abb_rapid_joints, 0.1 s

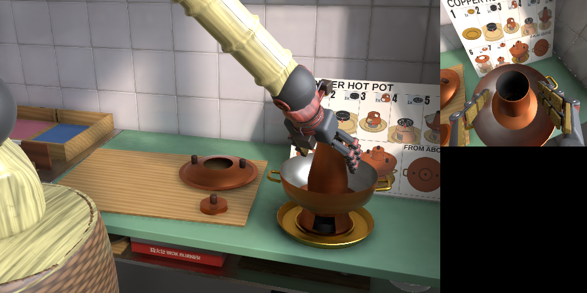R joints 54 -5 79 62 73 24 80, 516 -486 957, 64 -21 -74, -31 -95 0, 108. Torso joints 260. Camera -525 -562 1419, 88 28 -39, 29 -96 -3
MoveAbsJ [54.2,-4.7,79.0,61.9,73.1,24.4,79.8], vmax, fine, tool0;
g_MoveTo 108.4;
Set_torso [260.4];

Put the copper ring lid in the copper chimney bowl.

MoveAbsJ [53.7,-5.9,70.3,68.9,65.8,25.5,87.8], vmax, fine, tool0;
g_MoveTo 68.4;
